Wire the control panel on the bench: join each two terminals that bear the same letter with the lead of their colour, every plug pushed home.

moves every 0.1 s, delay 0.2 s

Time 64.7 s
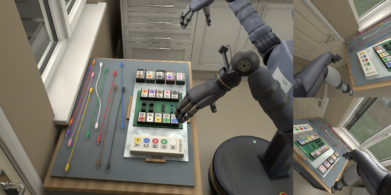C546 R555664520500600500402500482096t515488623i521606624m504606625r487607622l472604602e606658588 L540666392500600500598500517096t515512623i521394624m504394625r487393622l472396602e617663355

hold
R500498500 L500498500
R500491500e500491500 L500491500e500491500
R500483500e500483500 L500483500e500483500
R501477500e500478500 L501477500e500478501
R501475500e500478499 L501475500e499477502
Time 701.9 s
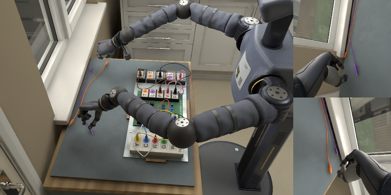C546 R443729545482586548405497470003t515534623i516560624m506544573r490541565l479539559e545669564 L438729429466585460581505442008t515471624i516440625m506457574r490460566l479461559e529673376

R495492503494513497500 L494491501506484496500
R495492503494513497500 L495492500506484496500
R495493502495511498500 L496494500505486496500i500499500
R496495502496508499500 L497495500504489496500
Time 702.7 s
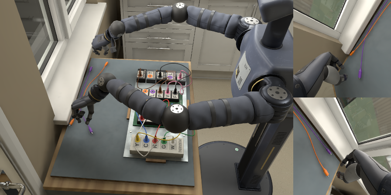C546 R439724547500593537400500500009t515530624i515564625m506544575r490540566l478539560e539669554 L435724429491593464597500477009t515470625i515437626m506457575r490460566l479461560e525672390

hold
L499502504497504502500t500503500i499497500
L497504509495508503500i499496500
L496506513493511504500t500503500i500497500
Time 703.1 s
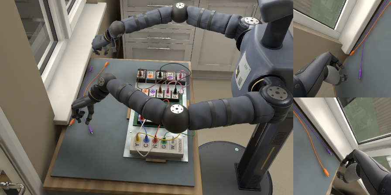C546 R440724547500593537400500500009t515530624i515564625m506544575r490540566l478539560e539669554 L435724430491593463597500476009t515470625i515437626m506457575r490460566l479461560e525672390

L495506515492514505500i500498500e499499506
L495507516492515506500
L495507515492515506500
L496508515491515506500
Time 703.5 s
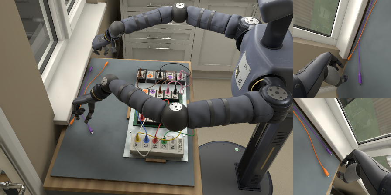C546 R439724547500593537400500500009t515530624i515564625m506544575r490540566l478539560e539669554 L432726435477587456591503459013t515473625i515433626m506457575r490460566l479461560e524673392

L495507515491515506500
L495507515491515506500
L495508515491515506500
L495508515492515506500
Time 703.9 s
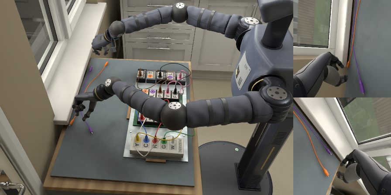C546 R440724547500593537400500500009t515530624i515564625m506544575r490540566l478539560e539669554 L430729442460578452579504439014t515473625i515433626m506457575r490460566l479461560e524675394

L494508513493514505500
L493509509494510504500
L492509506497506502500
L490510503
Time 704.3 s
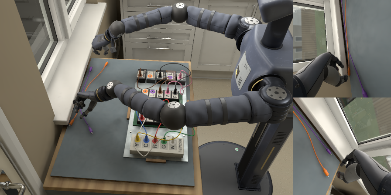C546 R440724547500593537400500500009t515530624i515564625m506544575r490540566l478539560e539669554 L426732448444568454564501423014t515474625i515433626m506457575r490460566l479461560e524677397

L490510500
L493510500
L496509500
L499509500
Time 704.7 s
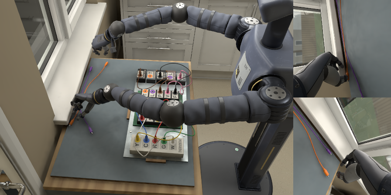C546 R439724547500593537400500500009t515530624i515564625m506544575r490540566l478539560e539669554 L422737449441567454561500421014t515474625i515433626m506457575r490460566l479461560e524681402

L502507500
L508503499
L514501499
L520500498e500493479
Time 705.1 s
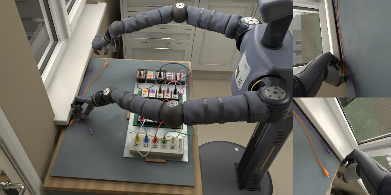C546 R439724547500593537400500500009t515530624i515564625m506544575r490540566l478539560e539669554 L422740449441567455561500421014t514473625i515433626m506457575r490460566l479461560e524683404

Re501497501 L525500498e501492477
L527500498t501500500
L527500498
L527500498
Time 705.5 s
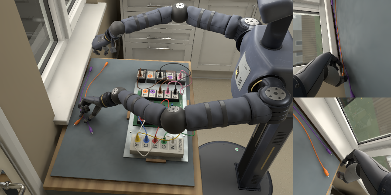C546 R440724547500593537400500500009t515530624i515564625m506544575r490540566l478539560e539669554 L431740448441567455561501421014t514473625i515433626m506457575r490460566l479461560e524681396

L527500498t501501500
L527500498499500500500
L526500498e503497487
L522497498e502495490
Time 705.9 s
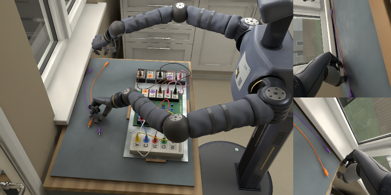C546 R440724547500593537400500500009t515530624i515564625m506544575r490540566l478539560e539668554 L443740447441567455561501421014t515473624i515432626m506457575r490460566l479461560e526680386

L516493498t500498500i500504500e502495491
L506488499501498499500t501494499i501506499m500500499r500500499l500500499e500494497
L498485499503495498500t501488497i502511497m500500497r500500497l501500497e499492501
L494486499505491496500t500498499i500503499m500500499r500500499l500500499e498492505
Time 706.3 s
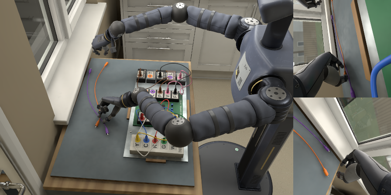C546 R440724547500593537400500500009t515530624i515564625m506544575r490540566l478539560e539668554 L452738447441567454561500421012t515472624i515435626m506457575r490460566l479461560e527679381

L493488498508487495500t500497499i500504499m500500499r500500499l500500499
L493489497509485495500t499503501i499497501m500500501r500500501l500500501
L493490496509484494500t500496499i500503499m500500499r500500499l501500500
L494490496508484494500t499504501i499495501m500500501r500500501l500500501
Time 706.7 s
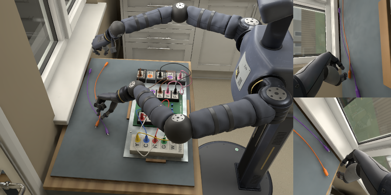C546 R440724547500593537400500500009t515530624i515564625m506544575r490540566l478539560e539669554 L450733446452574453573503432002t516466623i516441624m506457573r490460565l478461558e527676383

L494490497508485495500l500500501
L493490497509485495500
L493490496509485495500t500502501r500500501
L493490495508485495500
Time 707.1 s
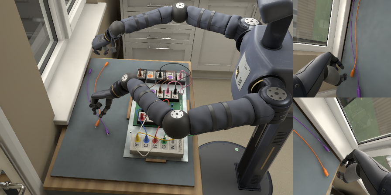C546 R440724547500593537400500500009t515530624i515564625m506544575r490540566l478539560e539668554 L447729444470584454587504451007t515469624i515437625m506457574r490460565l478461559e526676387

L493491495508485495500
L494492497507487495500e499493509
Re501497501 L496494497506491496500e499494507
L497495498503495498500
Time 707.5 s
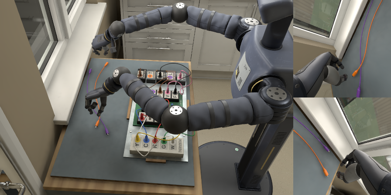C546 R440724547500593537400500500009t515530624i515564625m506544575r490540566l478539560e539668554 L445725443487591460596502473009t515470624i515437625m506457574r490460566l478461560e525675391

R500498500
hold
hold
hold
R502504499505500500500 L501503500495500502500
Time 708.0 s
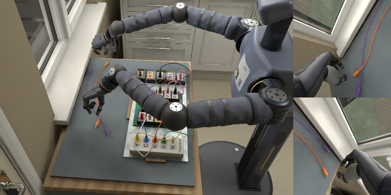C546 R440724547500593537400500500009t515530624i515564625m506544575r490540566l478539560e539668554 L444724442492593463598500479009t515470624i515437625m506457574r490460566l478461560e524673393

R503507497510501500500 L502507501490500503500
R503510495514502500500 L503511503486500503500
R503512494517502499500 L502513503483499503500
R504514494519502499500 L502514502482499504500
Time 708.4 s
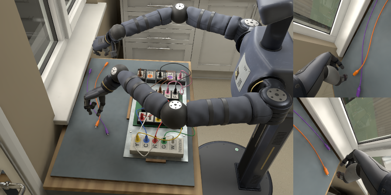C546 R440726546501589546400500501009t515530624i515564625m506544575r490540566l478539560e539669553 L445726442490588454598501479009t515470624i515437625m506457574r490460566l478461560e524674395

R504514495519503499500 L503514502482500504500
R505513495519503499500 L503514502481500504500
R505514495519502500500 L503514502482500504500
R504515496517502500500 L502514502483499504500
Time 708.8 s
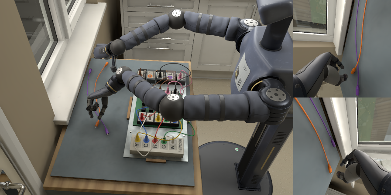C546 R442731545504573569400501505009t515530624i515564625m506544575r490540566l478539560e535671544 L445731442486572432598500479009t515470624i515437625m506457574r490460566l478461560e523676405

R503515496514502499500 L502515502486499503500
R502515497509501499500 L501515502491500502500
R501515499 L501515500
R501514500501500500500 L501514500e503515501
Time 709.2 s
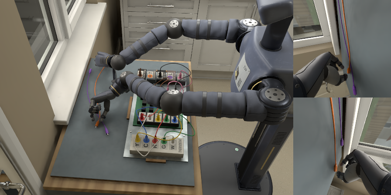C546 R444737544507555583400500508009t515530624i515564625m506544575r490540566l478539560e533678534 L446737443483554418598500480009t515470624i515437625m506457574r490460566l478461560e525682416

R500512500 L501512500e503515499
R500510500 L500510499e502511501
R500513500 L499512499e502510501
R499513500499500499500t501505500i500495500 L499512499t501495500i500503500
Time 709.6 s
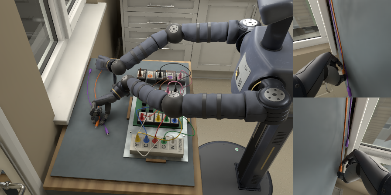C546 R444741544507553585400499508009t514530624i515564625m506544575r490540566l478539560e532683531 L447741443482552417598501480008t514469624i515436625m506457574r490460566l478461560e526688419

hold
Rt502505500i501494500 L498512499t502495500i501504500
Rt502506500i501492500 Lt502495500i501505500
Ri501492499 Lt502495500i501506500
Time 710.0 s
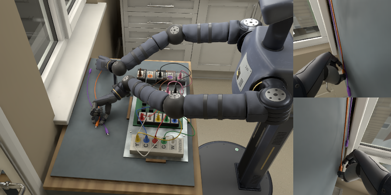C546 R444741544506552585400497508006t513533625i515564626m506544575r490540566l478539560e532684529 L447741443482552417598503480006t513467624i515435626m506457574r490460566l478461560e526690419

Rt501506500i501490499 Lt502494500i501507500
Rt501506499i502489498 Lt502494499i501508499
Rt501504499i501492498 Lt501493499i501510499
Rt502508497i502487496m500500498r500500499l501500499 Lt502497500i502511499
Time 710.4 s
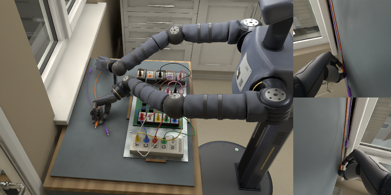C546 R444741543506552585400497508001t514537625i515561627m506544575r490540566l478539560e532684529 L447741443481552417598503480001t513463625i515437627m506457574r490460566l478461560e526690419

Rt502514495i503481493m500500497r500500497l501500497 Lt502494498i502510497r500500499
Rt503515494i504479492m500500497 Lt503488496i503515495m500500497r500500497l501500498
Rm500500497r500500497l501500497 Lt503483493i504519492
R500510501t502514495m500500497r500500497l501500497 L499510498t503484494m500500497r500500497l501500497
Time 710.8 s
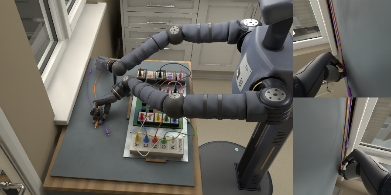C546 R444741543505552585400497508000t514539624i515561627m506544572r490540564l479539558e532684529 L446741443481552417598503480000t514461625i515438627m506457574r490460566l478461560e526690419

R501505501m500500497 L499504498t503484495i504521493m500500497r500500497
R501499501m500500497r500500497l500500498 L499498498t502485495m500500497r500500497l501500497
R501494500 L500493498i503520493m500500497r500500497
R501492500i503480493m500500497r500501497l500501498 L501492499
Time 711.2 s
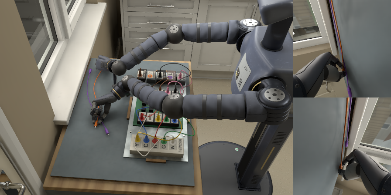C546 R444741544506552585400498508000t514539624i516561627m506544569r490540561l479539555e532683530 L446741443482552417598502480000t514460625i516439627m506456570r490460562l479461556e526689419

R501493500t502511497i501486496m500500497l500501498 Lt503487496i501514496m500500497r500499497l500500498
Rt502508498i500490498m500500497 Lt503491497i501510497m500500497
Rt503509497i501491497r499502499l500501499 Ll500499499
Rt503511497l500501500 L499500500t502489497m500499499r499498499
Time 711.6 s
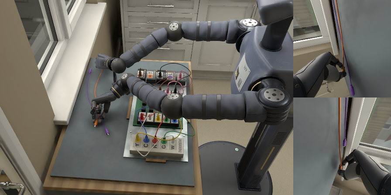C546 R444738544507553585400500508000t514537625i516558627m506544565r490541557l479540552e532681532 L447738442483553417598501480000t514461625i516440627m507456566r491460559l479461553e525687417

Rm500500501r500501500 Lr499498500l500499500
hold
Rt501512496i501489497r500500501 Lt502487496i501511497l500499500
R500498500t501513495i502488496m500501499r499500500 L500498500t503486495i502513496m500500499r500499499l500499499
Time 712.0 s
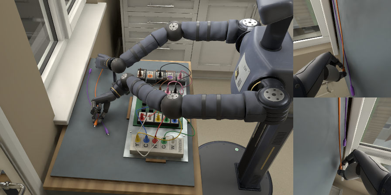C546 R444738544507553584400500508000t515537625i516559626m506544565r490542557l478541552e532680532 L446738443483553417598501480000t514461625i516440627m507455565r490458558l479460553e525687417

R500496500i502487496r500500499l500500499 L500496500
R500495500m500501498l500501499 L500495499r500499498l500499499
R500496500t502513496r500501499 L501496499m500500499
L500498500
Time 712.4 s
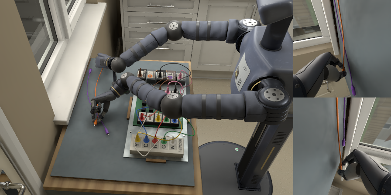C546 R444737544507553584400500508000t515537624i516559626m507545564r490542557l478541552e532680533 L446737443483553417598501480000t515461625i516439627m507455564r490457557l478459552e525687417

R500499500
hold
L501500500
hold
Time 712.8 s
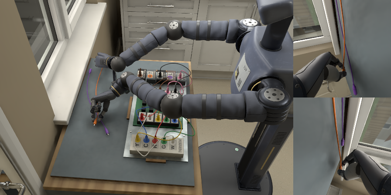C546 R444736544507553584400500508000t515537625i516559626m507545563r490543556l478542551e532679533 L446736442483553417598501480000t515461625i516439627m507455563r490457556l478458552e525686416

hold
hold
R501497499499500500500 L500496501501500500500
R501492498498500500500 L501492502502500499500
R501485497496500501500 L501485503504500499500
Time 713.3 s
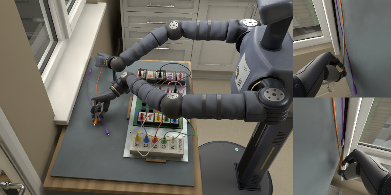C546 R444736544507553584400500508000t515537625i516559626m507545563r490543556l478542551e532679533 L446736442483553417598501480000t515461625i516439627m507455563r490457556l478458552e525686416

R501479496494500501500 L502480504506500499500
R503475496491500500500 L504475505508499499500
R505473496489500500500 L505473505510499499500
R507472495487500501500 L506472507513499498500e498482485
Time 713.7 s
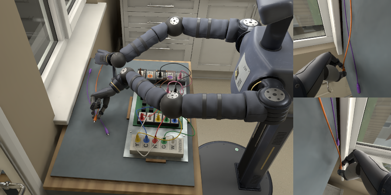C546 R444731542506558581400499508000t515537625i516559626m507545563r490543556l478542551e533675536 L447731444483558420598501480000t515461625i516439627m507455563r490457556l478458552e524683414

R509472495486500501500 L508473507515499498500e498484484
R509473496485500501500 L509473507515499498500e499485483
R510474496484500501500t502514495i502488496 L509474506515499498500
R511475496484500501500 L509475507516499497500
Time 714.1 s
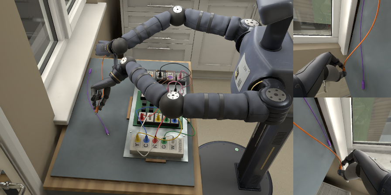C546 R447719540506572569400500508000t515537625i516559626m507545563r490543556l478542551e536666546 L449719447486572432598502482000t515461625i516439627m507455563r490457556l478458552e523676408

R512475496484501501500r500500499 L510475508516499497500
R514479496484501501500e515488523 L512479508515499498500
R517482496485500501500 L513482507515499498500
R520485496485500501500t502515495i502487496 L515486508516499498500
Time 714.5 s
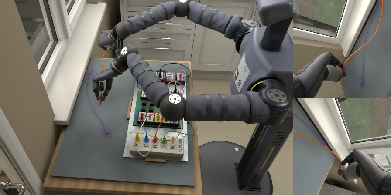C546 R452709537504587550400500508000t515538624i516559626m507545563r490543556l478542551e541661556 L454709451490586451599502483000t515461625i516439627m507455563r490457556l478458552e523671401

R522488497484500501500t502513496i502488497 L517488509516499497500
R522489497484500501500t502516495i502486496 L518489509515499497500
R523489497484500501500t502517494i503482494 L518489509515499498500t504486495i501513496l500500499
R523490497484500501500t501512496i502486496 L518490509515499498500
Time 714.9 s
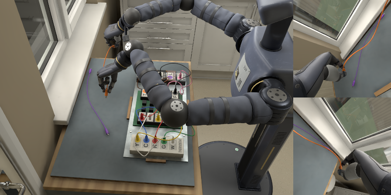C546 R460703535502596528400500508000t515538624i515560627m507545563r490543556l478542551e549659567 L460702455493596472599503485000t515461625i516439627m507455563r490457556l478458552e524671394

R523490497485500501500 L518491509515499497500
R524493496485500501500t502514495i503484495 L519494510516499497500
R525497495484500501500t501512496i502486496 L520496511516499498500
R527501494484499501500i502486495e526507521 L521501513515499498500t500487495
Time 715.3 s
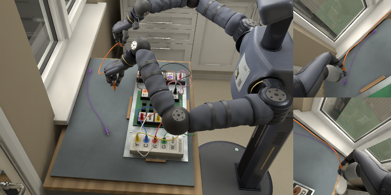C546 R470698532500600505400500508000t515539624i515560627m507545563r490543556l478542551e558660578 L468698460496600495599503487000t517460625i515439627m507455563r490457556l478458551e525674388

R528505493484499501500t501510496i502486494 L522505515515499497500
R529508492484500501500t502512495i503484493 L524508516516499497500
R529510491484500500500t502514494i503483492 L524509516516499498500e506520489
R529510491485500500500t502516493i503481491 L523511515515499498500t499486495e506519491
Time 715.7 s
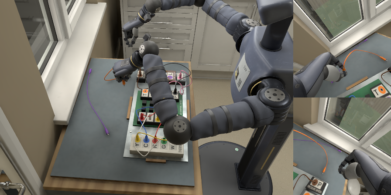C546 R481698529498598482400499507000t515543623i516553625m507545563r490543556l478542551e569664587 L478698467500598518599502490000t517460625i515439627m507455563r490457556l478458551e527681384

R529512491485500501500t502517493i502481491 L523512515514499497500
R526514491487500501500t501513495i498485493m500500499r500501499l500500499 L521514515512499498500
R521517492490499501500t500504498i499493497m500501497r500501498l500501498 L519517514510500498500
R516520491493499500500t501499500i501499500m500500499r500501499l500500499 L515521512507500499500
